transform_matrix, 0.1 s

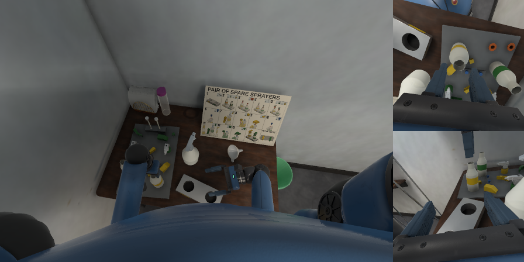R 283 -84 146, -3 98 -21, 100 3 -1, 94. L 338 164 182, 0 0 -100, 24 97 0, 43. Base. Camera 94 -6 990, 47 -5 -88, -10 -100 0
right matrix: 0.001 1.000 -0.028 0.283 0.205 0.027 0.978 -0.084 0.979 -0.007 -0.205 0.146; gripper: 0.094
left matrix: -0.972 0.236 0.002 0.338 0.236 0.972 -0.002 0.164 -0.003 -0.002 -1.000 0.182; gripper: 0.043
base: 0.000 0.000 0.000

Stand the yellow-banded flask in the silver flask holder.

right matrix: 0.000 1.000 -0.028 0.284 0.205 0.028 0.978 -0.084 0.979 -0.006 -0.205 0.146
left matrix: -0.970 0.244 0.002 0.337 0.244 0.970 -0.002 0.165 -0.003 -0.002 -1.000 0.169
